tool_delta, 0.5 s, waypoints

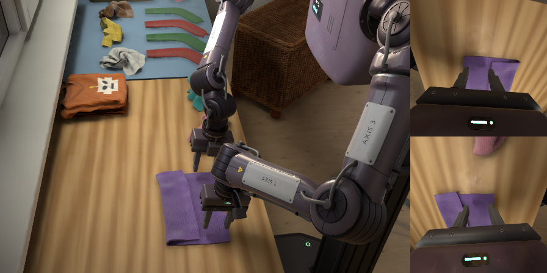R 24 907 932, -16 99 -5, 98 16 14, 45. L 52 907 730, -17 99 0, -98 -17 -13, 45. Base. Camera 1717, 2 65 76, 100 -3 0

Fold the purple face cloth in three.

R504502513482503500505 L501499513518503500505 B500500500
